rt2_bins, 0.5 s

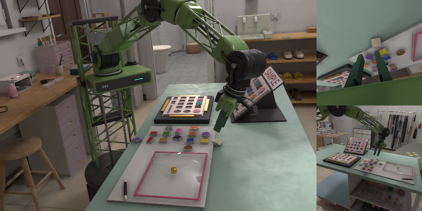R 1036 78 48, -34 -19 -92, 54 -84 -2, 30. Base. Camera 1817 -479 495, -86 38 -34, 43 90 -10

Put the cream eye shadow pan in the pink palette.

0 145 118 117 123 135 121 182 128 128 128
